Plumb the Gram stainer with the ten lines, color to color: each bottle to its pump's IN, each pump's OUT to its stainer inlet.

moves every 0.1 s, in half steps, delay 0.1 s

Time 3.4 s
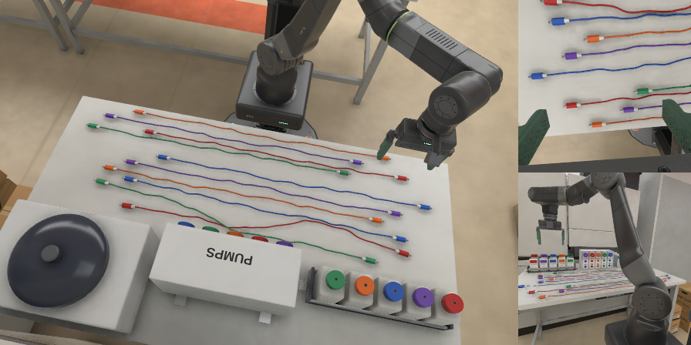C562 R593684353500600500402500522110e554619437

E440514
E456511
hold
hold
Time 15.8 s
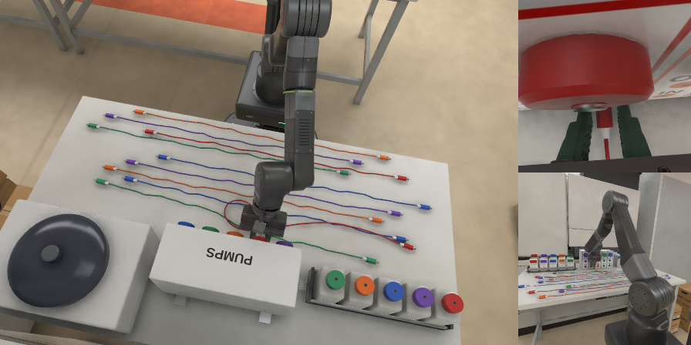C562 R507737314489586450402500521024e529628414

hold
R501490506
R501476514500502500500
R505454530500508500500
R505436542500516498500
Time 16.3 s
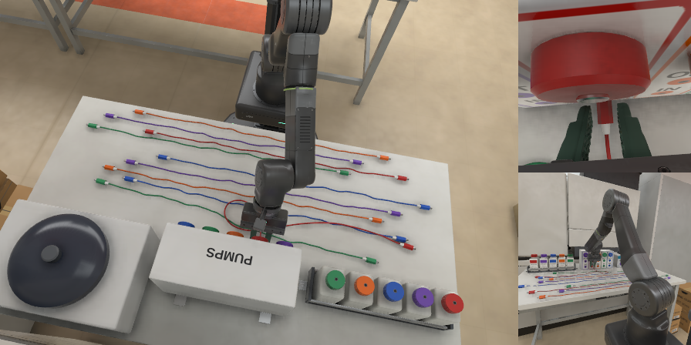C562 R507733316488586451403500523024e529625418

R496422554500526498500
R479424560500536500500
R450442559500540502500
R422464553502542500500
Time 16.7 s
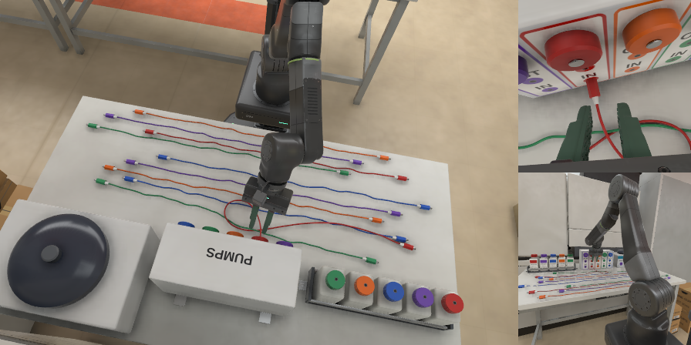C562 R505717328478586454410500543024e529618433

R396484548502544500500
R379496546500544500500
R373502545500544500500
R371504546500544500500
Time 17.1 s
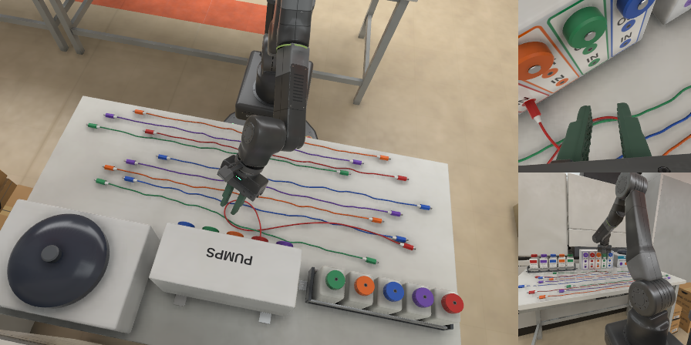C562 R481714338465586464429501570024e523617435

R373504547500544502500
R373504547500544502500
R373502547500544502500
R375504547500544502500
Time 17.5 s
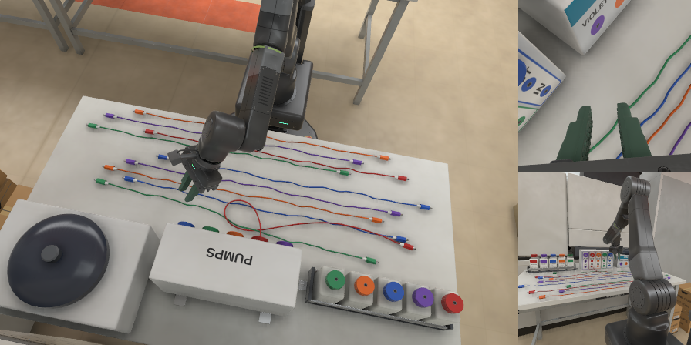C562 R456715347456587476452500588024e516619432

R377510546500544500500
R379516546500544500500
R381528545500544502500
R386538542500542502500
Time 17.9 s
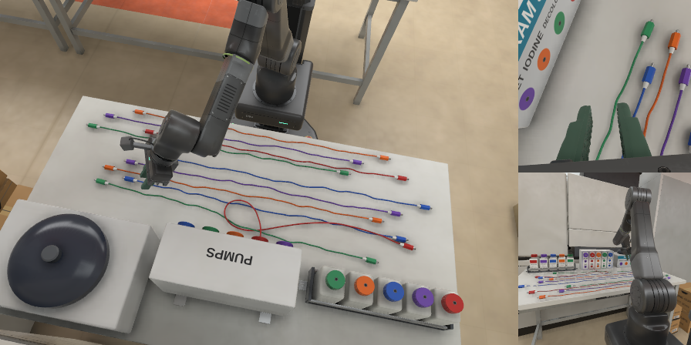C562 R426718358451587494488500599024e501625425

R400542539500538502500
R415540534500534502500
R440530524500524500500
R463518517500514500500
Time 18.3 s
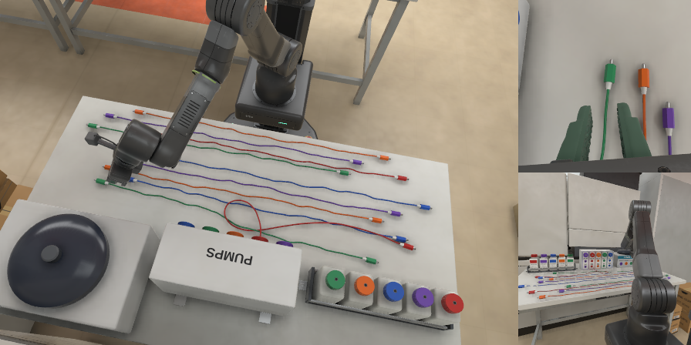C562 R405728366451587508516500599024e489634419

R486506509500506502500
R498500502
hold
hold
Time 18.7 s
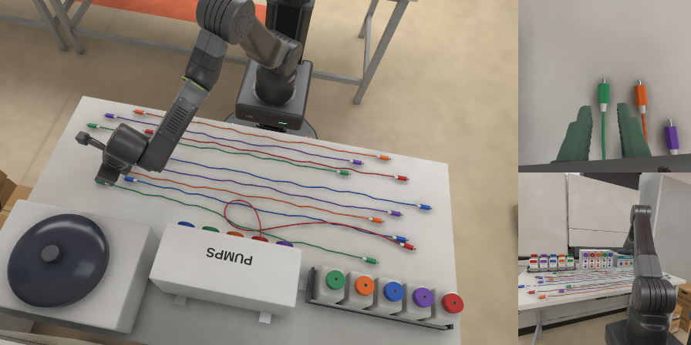C562 R401729367451586511520500598024e487635418

hold
hold
hold
R504496501
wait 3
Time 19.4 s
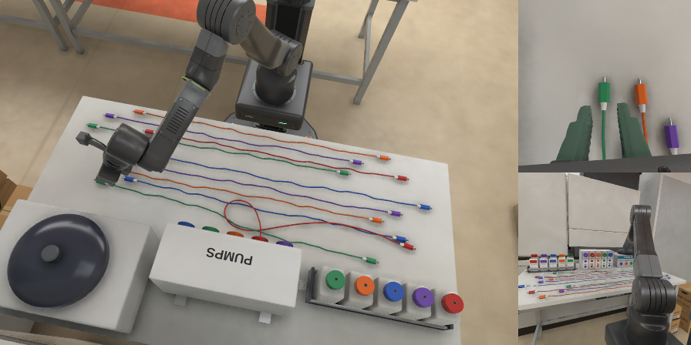C562 R402729367451586510520500598024e488635418

R496508501498504500500
R490520502498506500500
R480536504500508500500
R477544505500510498500
R479542505500510498500
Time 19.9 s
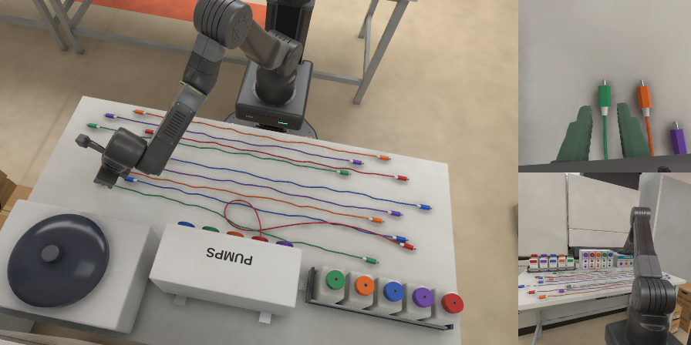C562 R398735368451587513525500597024e483640415

R482532504500506500500
R489520505
R495510503
hold
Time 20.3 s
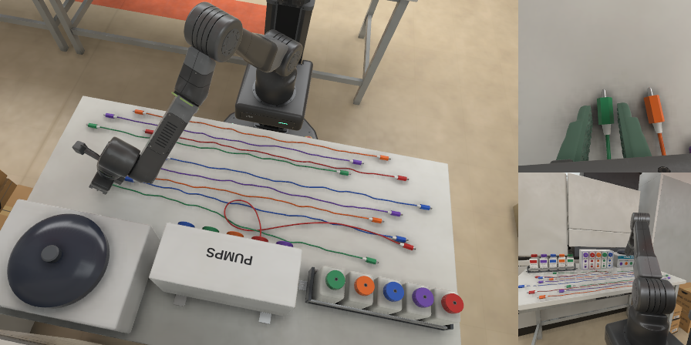C562 R395742368453587515529500596024e480643413

hold
R502498502500500500476
hold
hold
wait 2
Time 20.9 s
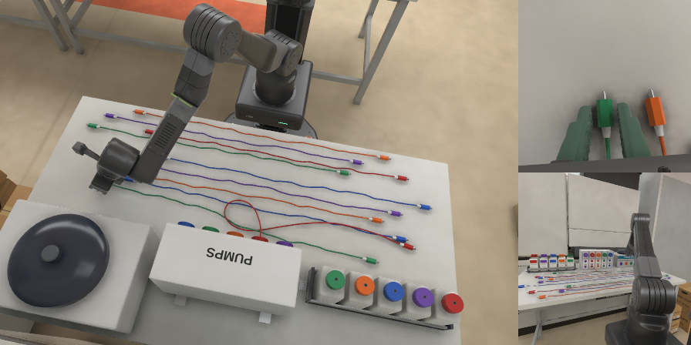C562 R394742368453587515529500596016e480644412

hold
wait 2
R502488502
R502474502
R510456498498496500500
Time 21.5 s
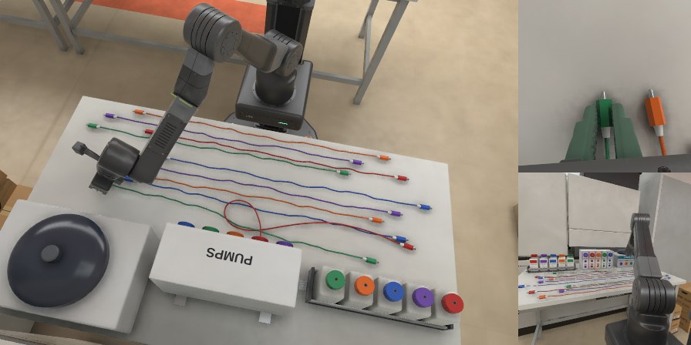C562 R394741368453587514529500596014e480643413

R519442494498492500500
R538428487500482502500
R557422479500470502500
R577422468500460500500
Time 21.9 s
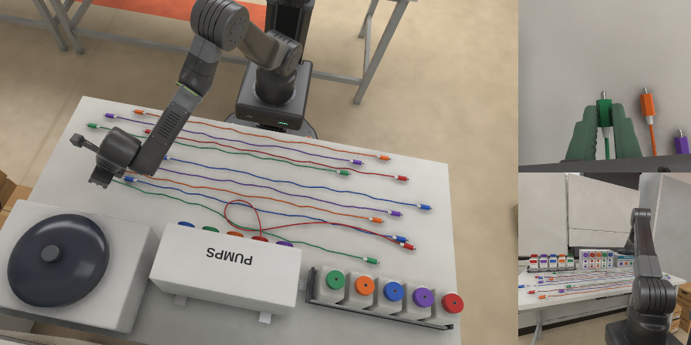C562 R398730367451587510522501598014e486637417

R590426463500456500500
R600440461500452500500
R604456460500450500500
R609474457500452500500
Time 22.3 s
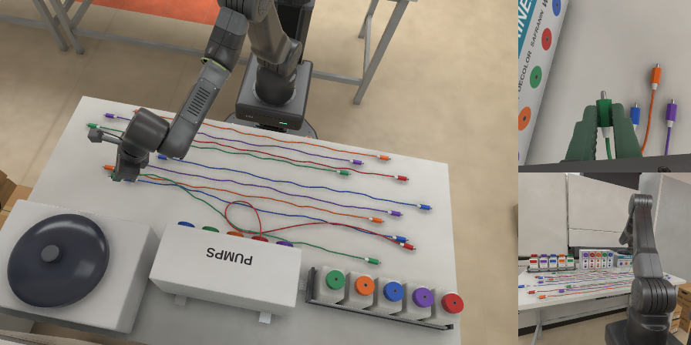C562 R420713358450586491484500599014e503623428

R615490456500452500500
R619500455500452500500
R619504457500452500500
R619506457498450500500
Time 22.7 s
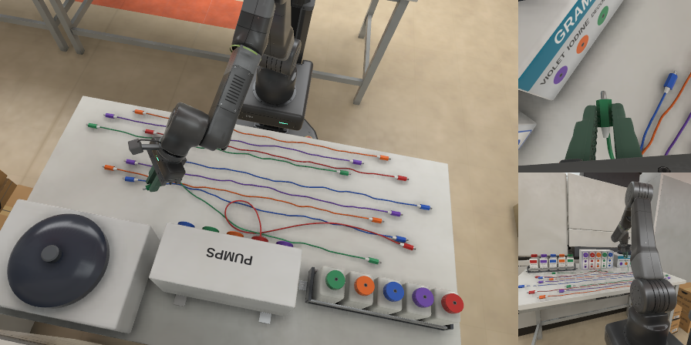C562 R445712347456586474449500586014e514619433

R619508457498450498500
R612514458500452498500
R599524459500452498500
R576540464498452498500
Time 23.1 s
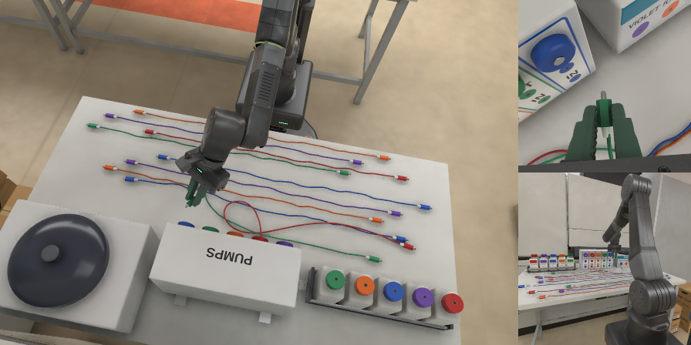C562 R470714338468586460421500562014e520618434

R551556470498452500500
R525570476500456500500
R507572478500464498500
R498560480500474498500
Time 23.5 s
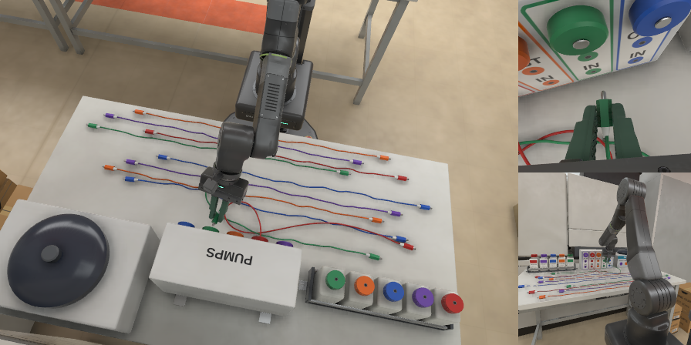C562 R480728331484586451405500532014e518622425

R498542480500482500500
R499524486
R498512492
hold
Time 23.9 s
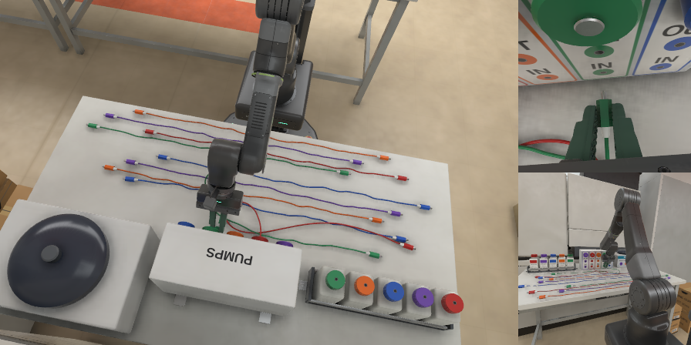C562 R480736327490586449402501521014e516625420

hold
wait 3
R498500502
hold
hold
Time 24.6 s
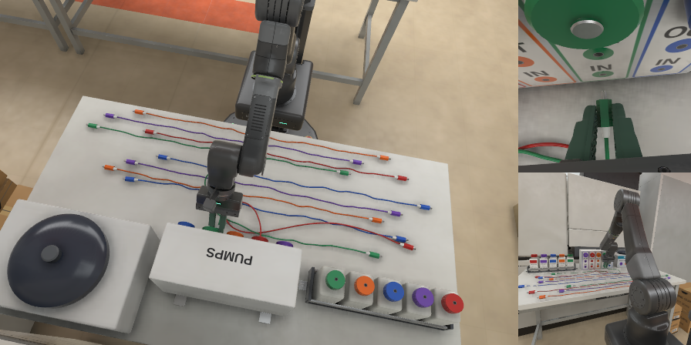C562 R479737327490586449402501521014e516625419

hold
R498498490500498502500
R496498480
R495500479
R496498480
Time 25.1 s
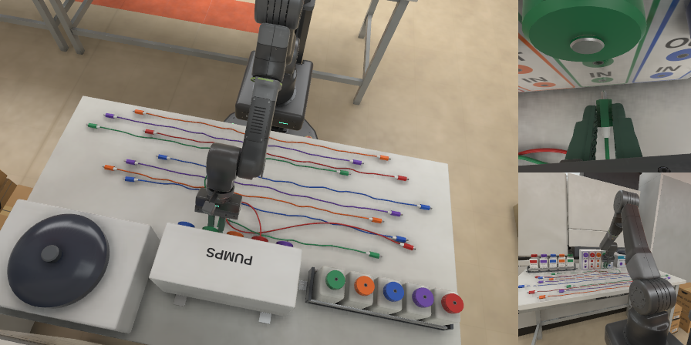C562 R479737324489586450402500520014e516626418

R496498484
R496498482498498500500
R495498479
R495498477
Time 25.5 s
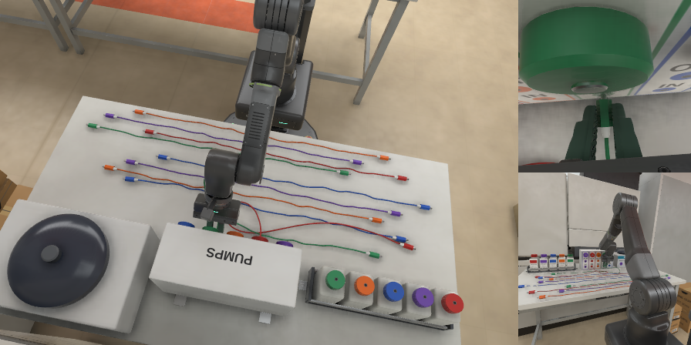C562 R478737321490586450402500519014e515628415

R495498479
hold
hold
R498498492496500501500
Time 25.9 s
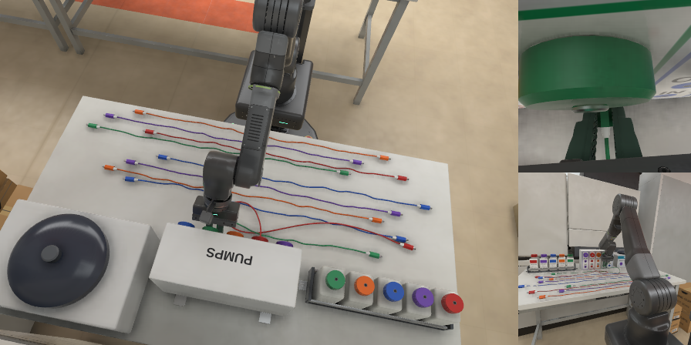C562 R478737320490587451402500520014e515629414

R500498500498498500510
R500498502
R500498502498500500500
hold
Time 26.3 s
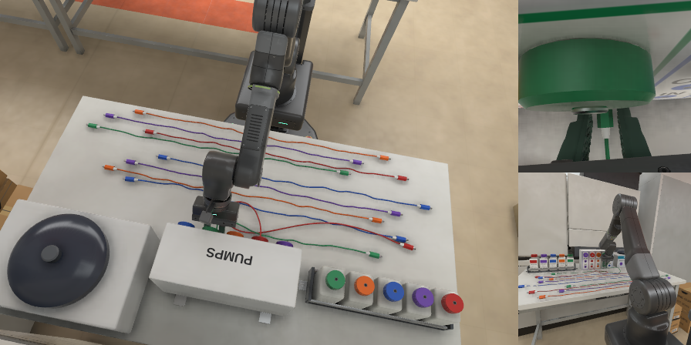C562 R478737320491587451402500519024e515629415

hold
hold
hold
R502488508
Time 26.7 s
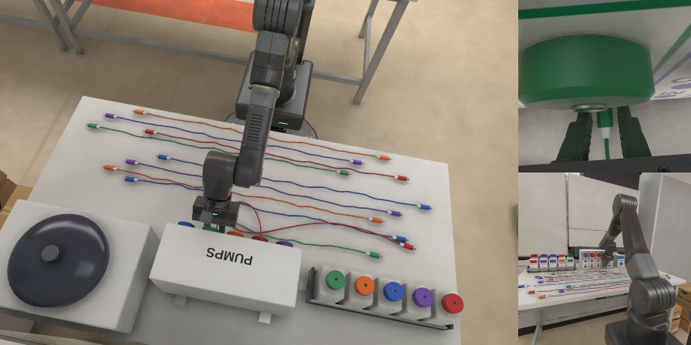C562 R478737320490586450402500519024e515628415

R504474516500498500500
R507452529500490500500
R514432542500480500500
R529420547500468500500
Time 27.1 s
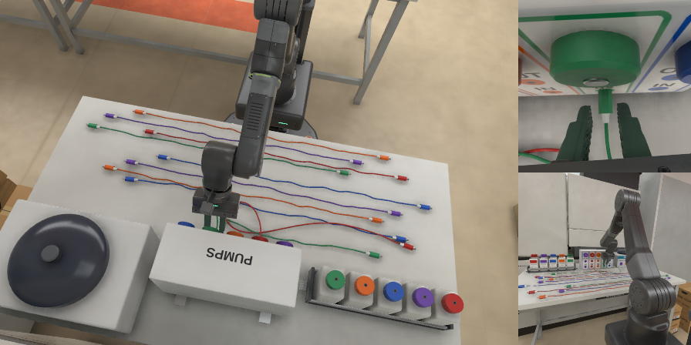C562 R479729325493586450401500514024e515625420

R547424545500460500500
R574444528502456500500
R601468510502452500500
R621488493500450500500
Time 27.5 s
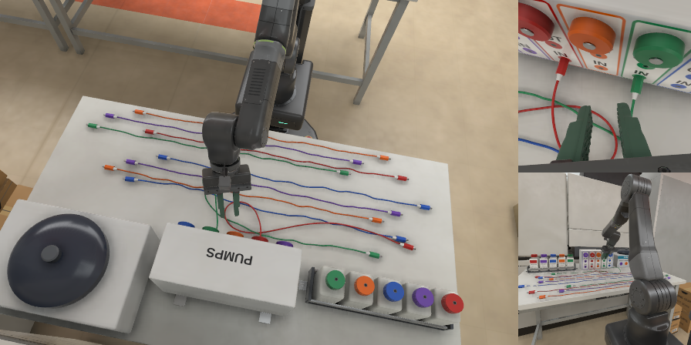C562 R495715332510587451402500479024e520617435

R634498484500452500500
R637504481500452500500
R637504481500450498500
R636504484500450498500
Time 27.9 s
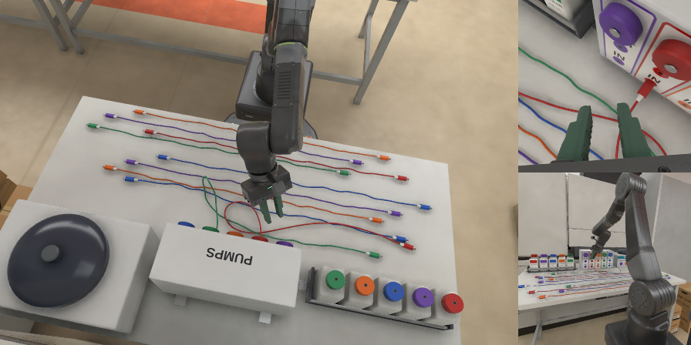C562 R524715328527586458417499444024e526618432

R636504484500452500500
R633510480500452500500
R628518477502452498500
R622530470502452498500
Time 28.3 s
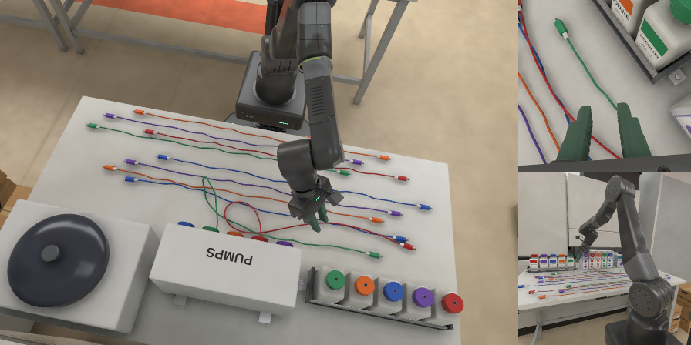C562 R553717323541587471442500418024e534623423

R615540464500452500500
R602544463500456498500
R587540466500464498500
R560528476498474498500
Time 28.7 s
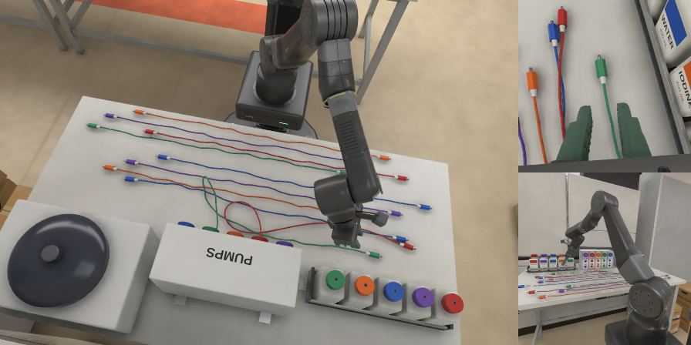C562 R574726316547587485469500405024e541631411

R536516486498484498500
R513506495500492500500
R504500499500498500500
hold
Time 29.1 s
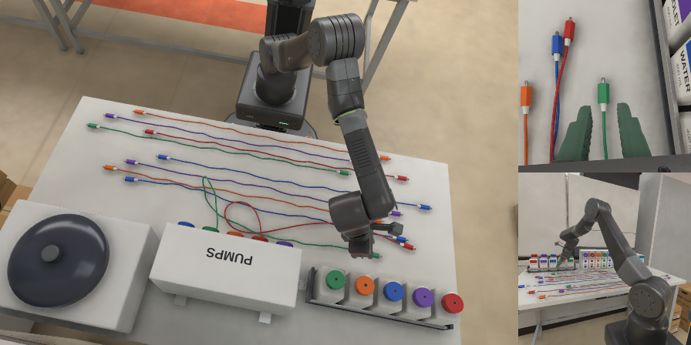C562 R581729313549587490480500402024e546638404

R498498502
hold
hold
R497498503
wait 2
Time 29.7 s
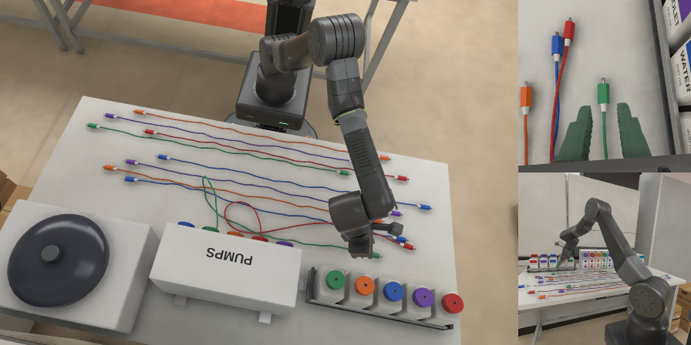C562 R581729313549587490480500402024e546638404

R498498500
hold
hold
R505506503500502500500
R511518502
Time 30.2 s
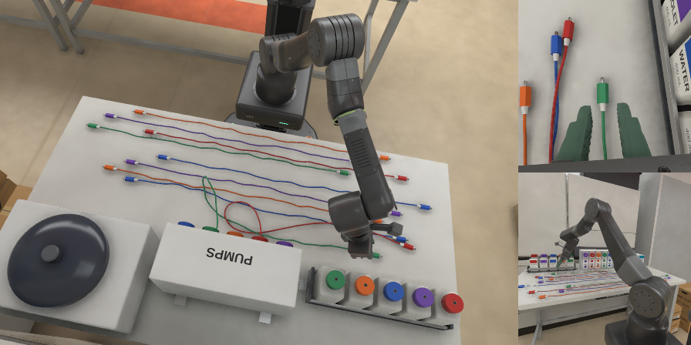C562 R581730313549587489479500402024e546638404

R518534500500504500500
R522544499500508500500
R520542499
R516534500500504500500
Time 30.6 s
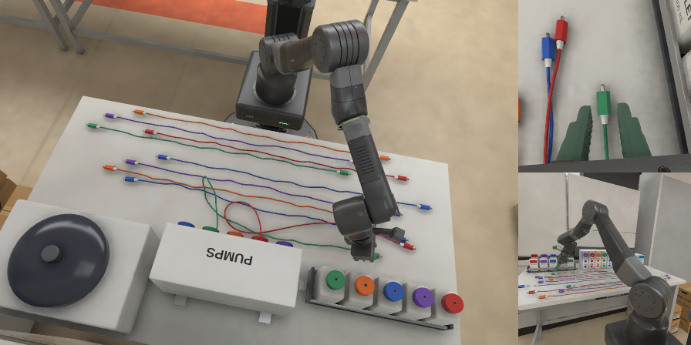C562 R586739312548587488475500403024e549641401

R512520499
R506510501
hold
hold
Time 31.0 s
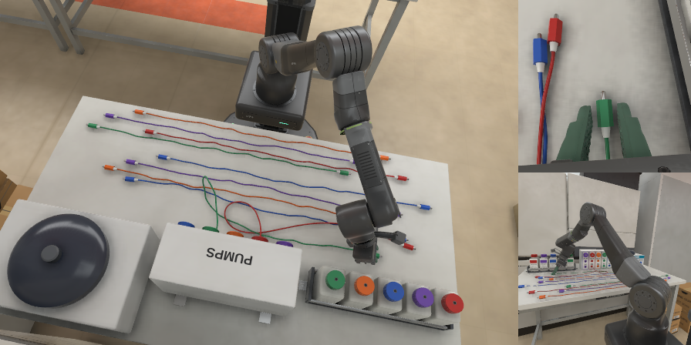C562 R588742312548587487474500403024e551643400

R500498500498500500476
hold
R498498502
hold
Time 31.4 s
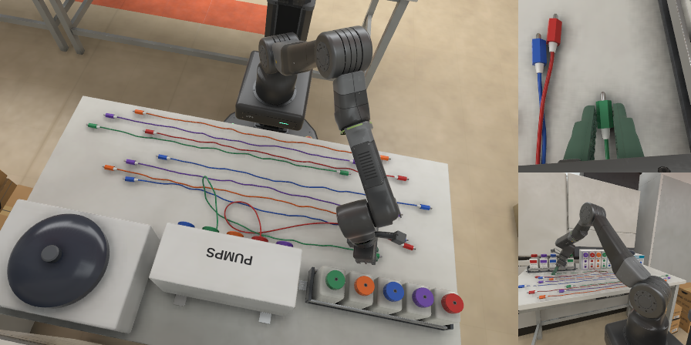C562 R588742312548587487474499403014e551643400

hold
hold
R499486504
R500472508
R502450516501496506500
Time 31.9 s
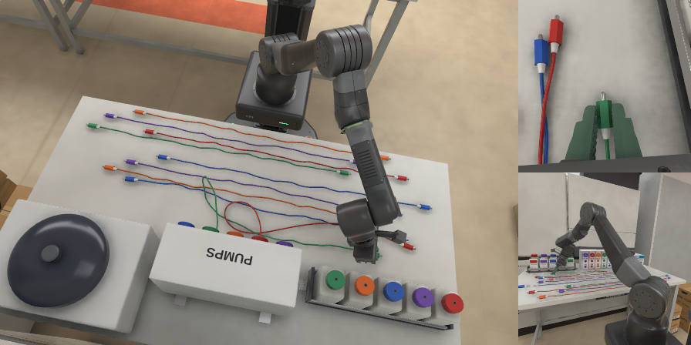C562 R588740313548587487474499403014e550641401

R505428521503490512500
R508406527506482525500
R507392529507472539500
R507384529505464550500
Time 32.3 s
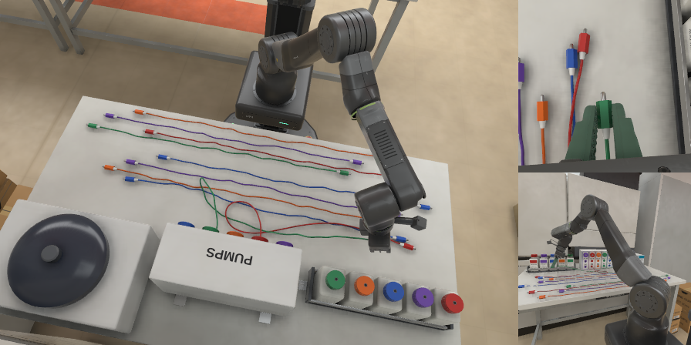C562 R590721318532595495488499401014e554636408

R504380528503460557500
R495380522497458560500
R482382512493458561500
R460388497487458560500
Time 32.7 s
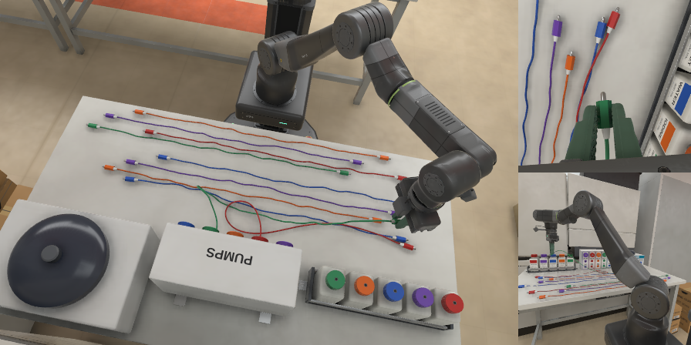C562 R589698322495600498515499401014e562637411

R438400481483458559500
R419424469478458556500
R410454457474458555500
R406494447469458554500
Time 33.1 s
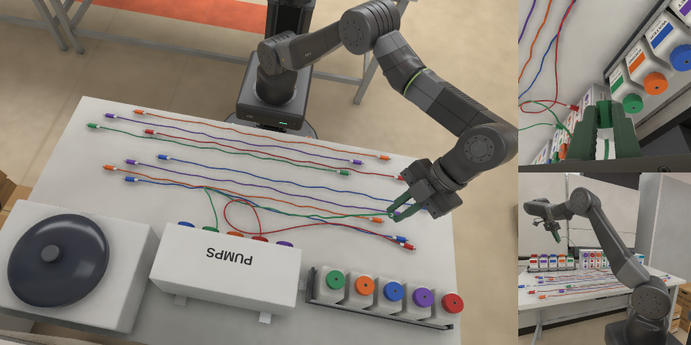C562 R573678315454585473549499413014e564635415

R409530443466458551500
R420552444465460543500
R436562445469464534500
R455562447479474523500
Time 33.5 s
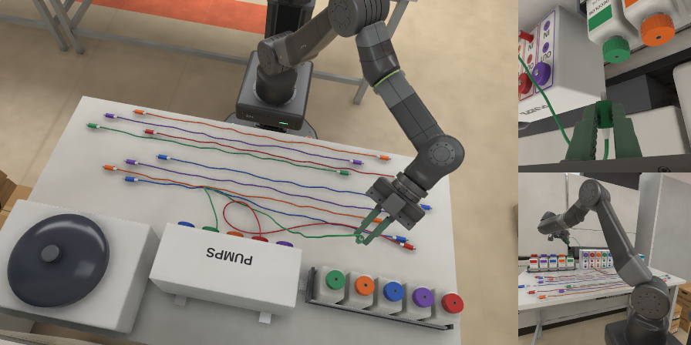C562 R557686304443560444570499428014e558630419

R468556450487484513500
R480544455
R485534462
R492522475
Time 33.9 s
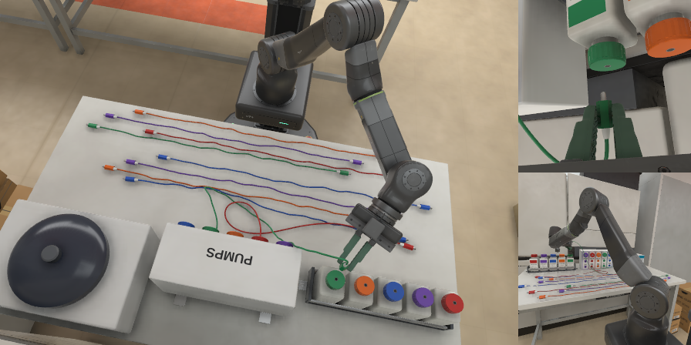C562 R551698292444550434576499435014e556635411

R495512485
R497504495
hold
hold
